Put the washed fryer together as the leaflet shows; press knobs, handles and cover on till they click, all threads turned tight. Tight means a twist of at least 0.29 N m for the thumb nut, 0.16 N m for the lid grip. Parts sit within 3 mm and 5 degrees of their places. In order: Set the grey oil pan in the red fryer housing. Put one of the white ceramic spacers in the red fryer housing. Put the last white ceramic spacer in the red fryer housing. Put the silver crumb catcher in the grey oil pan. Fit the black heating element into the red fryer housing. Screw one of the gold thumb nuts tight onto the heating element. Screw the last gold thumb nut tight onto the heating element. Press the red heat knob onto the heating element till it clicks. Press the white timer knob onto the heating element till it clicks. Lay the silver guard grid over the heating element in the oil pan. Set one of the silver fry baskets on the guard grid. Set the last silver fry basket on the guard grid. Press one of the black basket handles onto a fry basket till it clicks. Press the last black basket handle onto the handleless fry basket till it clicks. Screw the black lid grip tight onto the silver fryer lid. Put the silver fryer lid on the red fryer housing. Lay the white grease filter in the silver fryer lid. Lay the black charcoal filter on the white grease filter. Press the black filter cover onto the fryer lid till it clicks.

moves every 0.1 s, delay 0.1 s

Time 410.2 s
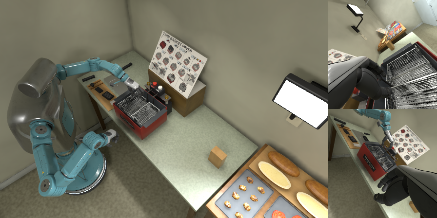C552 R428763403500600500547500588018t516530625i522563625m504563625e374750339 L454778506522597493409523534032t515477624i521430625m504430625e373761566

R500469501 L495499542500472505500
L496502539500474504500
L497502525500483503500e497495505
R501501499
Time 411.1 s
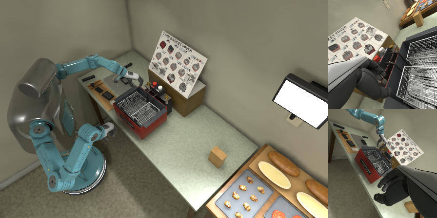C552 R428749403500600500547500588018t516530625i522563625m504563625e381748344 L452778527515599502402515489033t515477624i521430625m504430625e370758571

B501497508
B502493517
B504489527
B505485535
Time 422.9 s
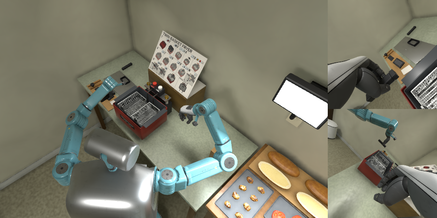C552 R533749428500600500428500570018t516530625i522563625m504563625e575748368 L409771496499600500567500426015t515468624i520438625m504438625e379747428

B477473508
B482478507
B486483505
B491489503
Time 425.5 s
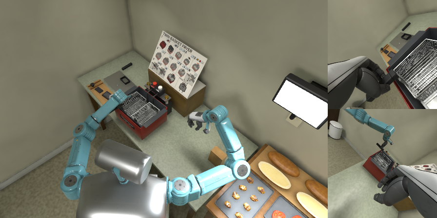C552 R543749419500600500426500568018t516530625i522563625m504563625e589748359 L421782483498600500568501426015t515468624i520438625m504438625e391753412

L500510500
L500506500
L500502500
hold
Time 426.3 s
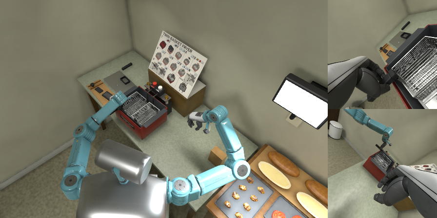C552 R543749419500600500426500568018t516530625i522563625m504563625e589748359 L421785483499600501568502426015t515468624i521438625m504438625e391755411

hold
Lt502480493i500513496m501508497
Lt500493498i500504499m500503499
Lt500501500i500499500m500499500
Lt500501500m500499500
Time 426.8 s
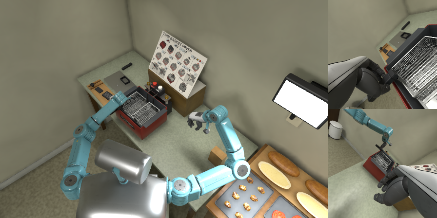C552 R543749419500600500426500568018t516530625i522563625m504563625e589748359 L421785483499600501568502426016t515468624i521438625m504437625e391755411

Lt500501500i500498500m500498500
Lt500502500i500498500m500497500
Lt500506500i500494500m500494500
Lt500510500i500491500m500492500
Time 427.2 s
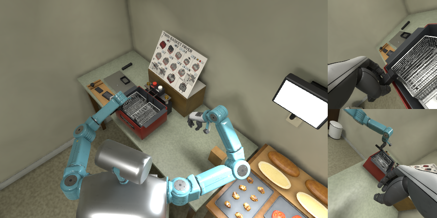C552 R543749419500600500426500568018t516530625i522563625m504563625e589748359 L421786483498600500568501426022t515471624i521435625m503434625e391756411

Lt500508500i500493500
Lm501496500
hold
Lt501500500
L500499500
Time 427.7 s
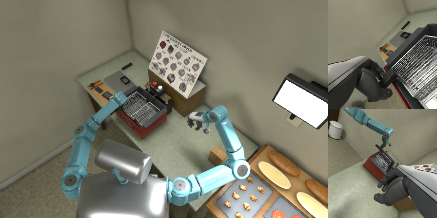C552 R543749419500600500426500568018t516530625i522563625m504563625e589748359 L421786483498600500568501426038t515480624i521427625m504427625e391756411

L500497500
L500492500
L500481500
L500473500
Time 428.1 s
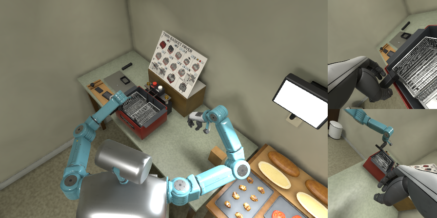C552 R543749419500600500426500568018t516530625i522563625m504563625e589748359 L421783483498600500568501426038t515480624i521427625m504427625e391755411

L500480499
hold
hold
hold
Li500499500
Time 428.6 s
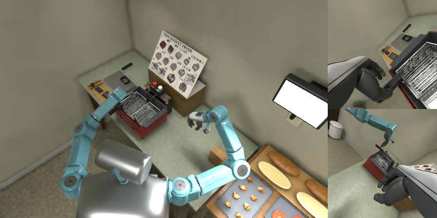C552 R543749419500600500426500568018t516530625i522563625m504563625e589748359 L421777483498600500568501426038t515480624i521427625m504427625e392751412

Lt515492501i501488501m500495501
Lt539475494i502468497m500478503
Lt551454478i504445484m500444495
Lt538440461i504447476m500431480
Lt504437454m500446475
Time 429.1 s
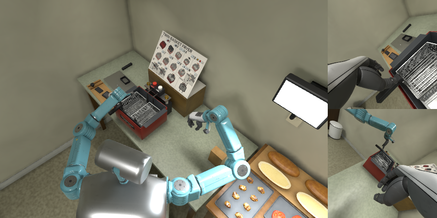C552 R543749419500600500426500568018t516530625i522563625m504563625e589748359 L421777483498600500568501426045t552459620i523395623m504402629e392751412

Lt489458468
Lt491480484i501494494m500495496
Lt493496499i497507507m500509508
Lt496513509i491537523m499549522
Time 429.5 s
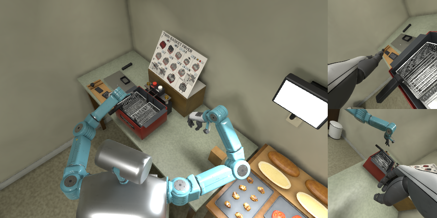C552 R543749419500600500426500568018t516530625i522563625m504563625e589748359 L421777483498600500568501426029t560399575i526361602m504349605e392751412

Lt488528513i491570527m500591502
Lt478541509i495579514m502590467
Lt468543497i499554502m503557451
Lt474532493i500524497
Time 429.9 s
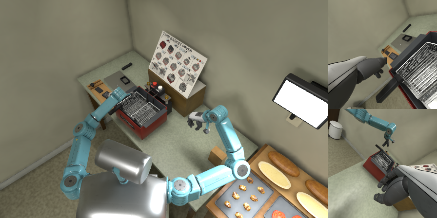C552 R543749419500600500426500568018t516530625i522563625m504563625e589748359 L421777483498600500568501426000t547422588i516423629m504438612e392751412

Lt486518494i500507499m501504488
Lt495505497i500503499m500501494
L500500501t497504499i501506498
L503500503502500502500t498502499
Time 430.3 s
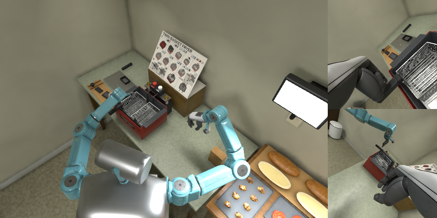C552 R543749419500600500426500568018t516530625i522563625m504563625e589748359 L421777483498600500568501426000t523453581i517448626m506456578e392751412

L507501505505500504500i500501500
L512503508509500508500t499500500
L515505510512500510500i500498501
L513508509511500509500i500499500
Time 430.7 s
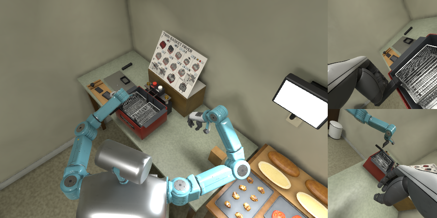C552 R543749419500600500426500568018t516530625i522563625m504563625e589748359 L423777485492599507567511427000t521456580i517453624m506456575e395751412

L509512506508500506500
L504513503504500503500
L502513501i500502500e500503500
L500516500i500501500
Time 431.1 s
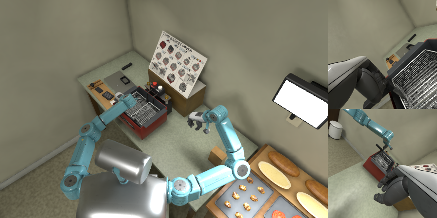C552 R543749419500600500426500568018t516530625i522563625m504563625e589748359 L427780488483597520566526429000t521455580i517452624m506456575e399754412

L499519500
L499520500i500502499
Li500501500
L499519501496500500500
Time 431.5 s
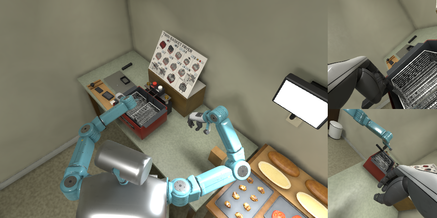C552 R543749418500600500426500568018t516530625i522563625m504563625e589748359 L428781488483596522566528430000t521455580i517452625m506456575e399754412

Li500502499
hold
L498519501
L498516501
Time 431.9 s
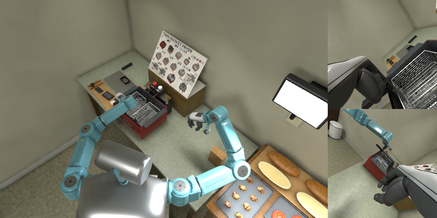C552 R543749418500600500426500568018t516530625i522563625m504563625e589748359 L428781488482596522565528430000t521455580i517451625m506456575e399754412

L499512501i501504499
L499503501
L499493500
L499482500i500501499
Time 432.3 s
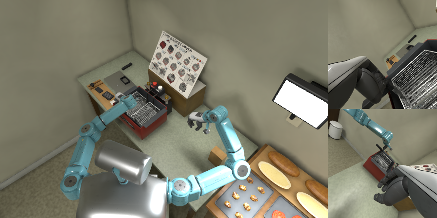C552 R543749419500600500426500568018t516530625i522563625m504563625e589748359 L427781488482596520566527429000t521455580i517453624m506456575e399753412

L500475499i499499500
L500483499
L500495500
hold
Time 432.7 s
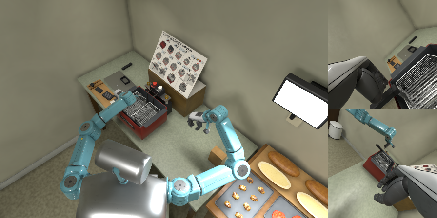C552 R543749419500600500426500568018t516530625i522563625m504563625e589748359 L427773488483597519565526429000t521456580i518455624m506456575e400749412

Li500498501
R499500499 L499499500500501500500
R493496498500501500500 L495498502500504500500
R485491495500503500500 L489498504500509500500
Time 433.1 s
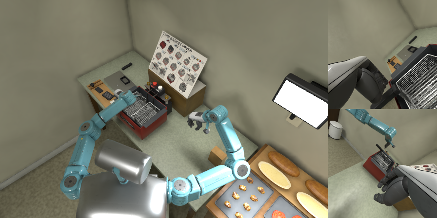C552 R542749419500600500426500568018t516530625i522563625m504563625e589748359 L427773488483597519565526429000t521456580i518454624m506456575e400749412

R472485491500505500500 L481497507499517500500
R460482487500507500500 L474497509499523499500
R453483485500508500500 L469498510499526499500
R450486485500509500500 L468500511499527499500e452504488
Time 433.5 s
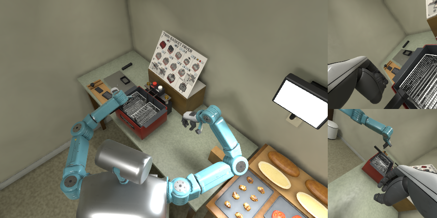C552 R532743415500600500431500573018t516530625i522563625m504563625e586745365 L420772491487597522548525416000t521456580i518453624m506456575e386751411

R450488485500509501500 L469501511499528499500e456502486
R450489484500509501500e477477528 L469503511499528500500
R449490484499509501500e476468523 L469508511499528500500
R449492484499509501500e473464521 L471511510499525499500
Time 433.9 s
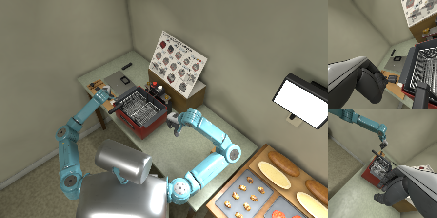C552 R510738409500600501441500581018t516530625i522563625m504563625e577738377 L407772496497597523510523403000t521456580i518453624m506456575e368752406

R450498484500509501500e472465517 L481508507500516499500
R454503486500509500500e469468516
R472503491500506501500
R490502496
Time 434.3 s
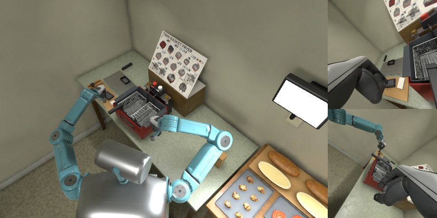C552 R489736402501600500453500588018t516530625i522563625m504563625e565722385 L399775499503597522487523403000t521456580i518453624m506456575e362753403

hold
hold
B501500499
B505500490
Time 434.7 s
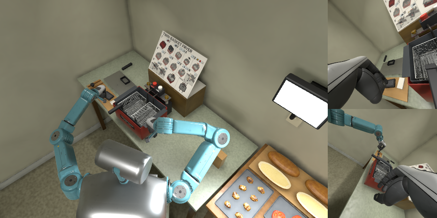C552 R487737401500600500454500589018t516530625i522563625m504563625e563721386 L400775499503597522487523403000t521456580i518453624m506456575e362754403

B512499473
B519498456
B525497444
R501500501 B527496439
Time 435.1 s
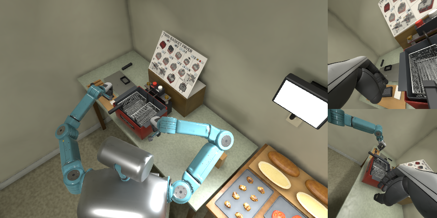C552 R494737403500600500461500592018t516530625i522563625m504563625e569721382 L414775507505597522480523405000t521456580i518453624m506456575e370754414

B526496441
B522497450
L499499499 B516499465
B507500484
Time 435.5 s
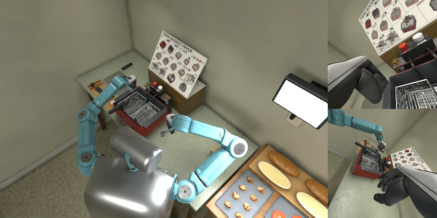C552 R512737407499600500478500598018t516530625i522563625m504563625e582721373 L452775523508597521464522410000t521456580i518453624m506456575e392754439

hold
hold
hold
hold
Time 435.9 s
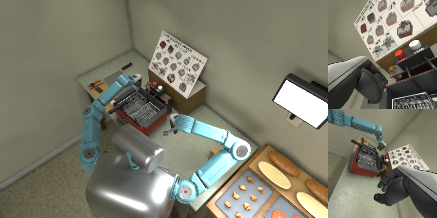C552 R514737407500600500481500598018t516530625i522563625m504563625e584721371 L457775524509597521461523411000t521456580i518453624m506456575e395753442

hold
hold
hold
hold
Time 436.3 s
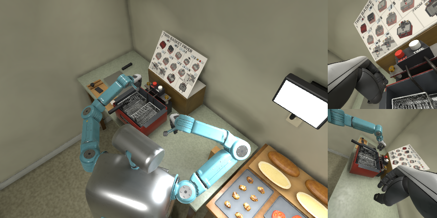C552 R514737407500600500480500598018t516530625i522563625m504563625e584721371 L457775524509597521461523411000t521456580i518453624m506456575e395754442

L500515502
L500527503
L500523503
hold
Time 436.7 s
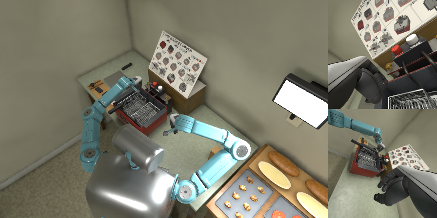C552 R514737407500600500480500598018t516530625i522563625m504563625e584721371 L457782525509597520461522411000t521456580i518453624m506456575e395756442

hold
hold
hold
hold
L500505500
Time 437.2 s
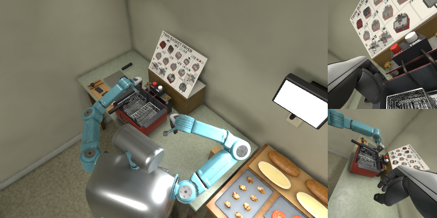C552 R514737407500600500481500598018t516530625i522563625m504563625e584721371 L457783526509597521461522411000t521456580i518453624m506456575e395757442

L499511500500499500500
L499520500
L499525500
L500524500
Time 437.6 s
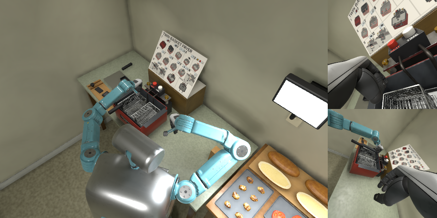C552 R514737407500600500481500598018t516530625i522563625m504563625e584721371 L457789526509597521462522410000t521456580i518453624m506456575e395759442

L500520500
L500511500
hold
L500500500
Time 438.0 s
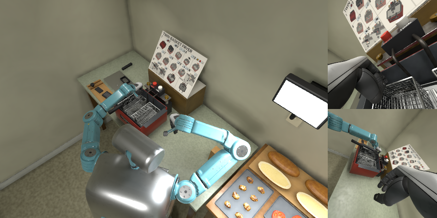C552 R514737407500600500481500598018t516530625i522563625m504563625e584721371 L457795526509597521462522410000t521456580i518453624m506456575e395763441

hold
L500500499
L498500497
L496500495
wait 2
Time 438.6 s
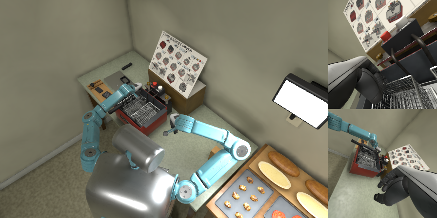C552 R514737407500600500481500598018t516530625i522563625m504563625e584721371 L456795524509597521462523410000t521456580i518453624m506456575e393764440

L501498501
L501494502i499500500
L501487501
L501479501
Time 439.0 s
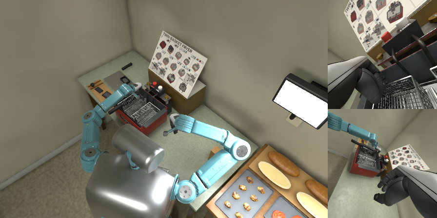C552 R514737407500600500481500598018t516530625i522563625m504563625e584721371 L456794525509597521462523410000t521456580i517452624m506456575e393763440

L501469500
L500464500e501480504
L500474500
L500490500500500501500
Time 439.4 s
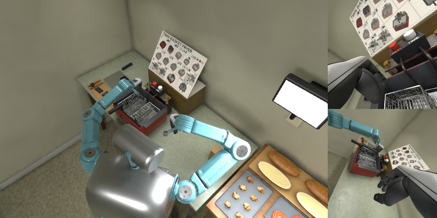C552 R514737407500600500481500598018t516530625i522563625m504563625e584721371 L457783525509597521462523410000t521456580i517452625m506456575e394758442

L500500500
hold
hold
Lt500500508i499491503m500500504
Lt498509529i499472504m499495522
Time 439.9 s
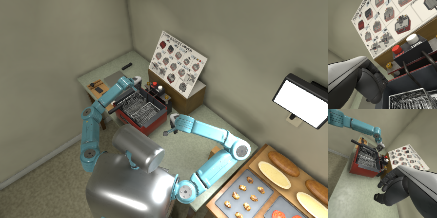C552 R514737407500600500481500598018t516530625i522563625m504563625e584721371 L457780525508597521462522410000t521456580i517452625m506456575e394756442

Lt496533543i500457503m498472544
Lt495551534i504452498m499448544
Lt497546516i504465496m499448528
Lt498530501i503480496
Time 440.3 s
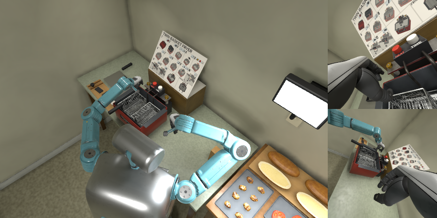C552 R514737407500600500481500598018t516530625i522563625m504563625e584721371 L457780525508597521462522410062t516492625i518407628m504422623e394756442

Li502493498m500481500
Li501497499
hold
L498499499500501500500t500493501i500506501m500504500
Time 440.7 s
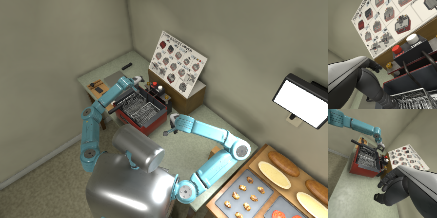C552 R514737407500600500481500598018t516530625i522563625m504563625e584721371 L457780525508597521462522410096t515512623i521394624m504395625e394756442

L492497496500502500500t500488501i500512501m500511500
L482494491499504500500t500485501i500512501m500512500
L468492484498508501500t500488500m500512500
L456492479498510501500t500488500i500508499m500512500
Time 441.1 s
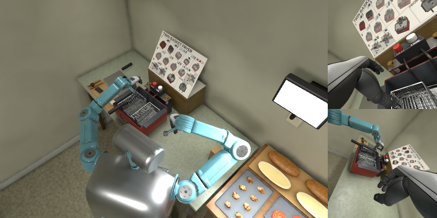C552 R515737407499600500481500598018t516530625i522563625m504563625e584722371 L451778522509598520458522412077t515498625i521407626m504405625e390756441

L450496477497511501500t500487500i500509499m500512500
L449501476497512502500t500487500i500510500m500512500
L449503475497513502500t500489500i500512500m500512500
L449503475497512502500t500491500i500512500m500511500
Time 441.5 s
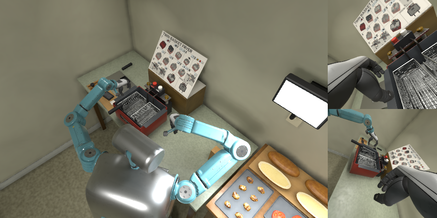C552 R514737407499600500480500598018t516530625i522563625m504563625e584722371 L431777512509598515443518420050t515484625i521418625m504420625e372756433

L449504475497512502500t500498500i500507500m500505500
L450506475497512502500t500498500i500505500m500504500
L452512477497512502500t500496499i500504499
L458517480498510501500t501482496i500512497m500507498
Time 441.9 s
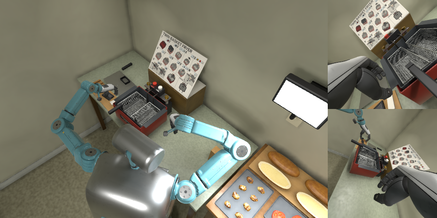C552 R514737407499600500480500598018t516530625i522563625m504563625e584722371 L409779501509599510429513430036t515479625i521428625m504428625e358755421

L475512488t500496499i500503499m500502499
L491504496499502501500t500503501i500498501m500499500
hold
hold
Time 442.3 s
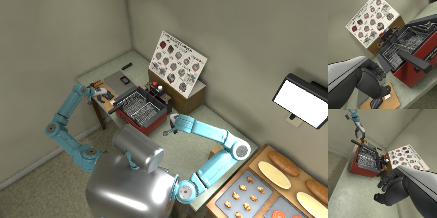C552 R514737407499600500481500598018t516530625i522563625m504563625e584722371 L400783497509599508424512436028t515473624i521431625m504430625e352754415

hold
Lt500501500 B500505496
B501512490
B502520484
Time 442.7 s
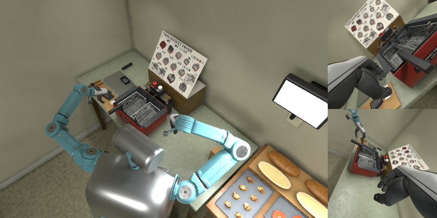C552 R514737407499600500481500598018t516530625i522563625m504563625e583721371 L401783498508599508424511436032t515477624i521430625m504429625e352754416

B503527478
B503535472
B504542466
B505548461
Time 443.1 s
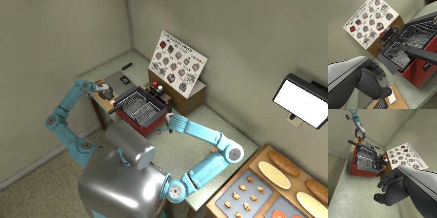C552 R508737408499600500489500599018t516530625i522563625m504563625e576722368 L401783508509599507419511442032t515477624i521430625m504429625e347754428

B506553457
B507557453
B508561449
B508565447
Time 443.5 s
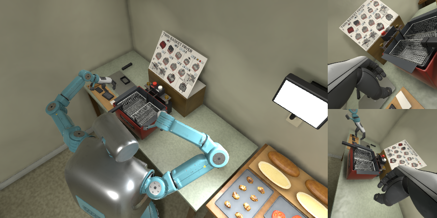C552 R496737412500600500502500600018t516530625i522563625m504563625e559722363 L405783525510599506412511454032t515477624i521430625m504429625e340754452

B508568445
B509569443
B509570443
B509569443
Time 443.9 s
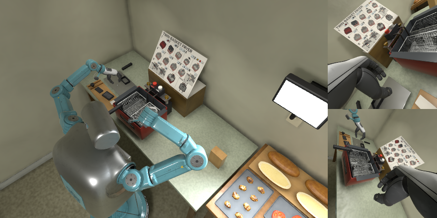C552 R483737419500600500519500598018t516530625i522563625m504563625e537722360 L412783546510599504406511469032t515477624i521430625m504429625e336754485

B509568444
B509566445
B508564448
B507560451
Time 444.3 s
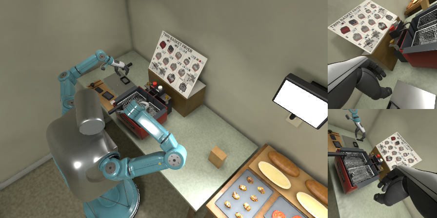C552 R472737429500600500536500593018t516530625i522563625m504563625e514722361 L423783566511599502402511486032t515477624i521430625m504429625e338754518

B506555455
B506550459
B505545463
B504538468
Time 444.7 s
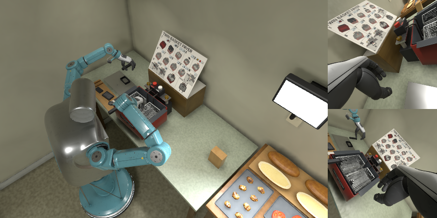C552 R464737437500600500548500588018t516530625i522563625m504563625e496721365 L434783580511599501401511499032t515477624i521430625m504429625e344754545

B503531474
B502524481
B501516487
B501508493
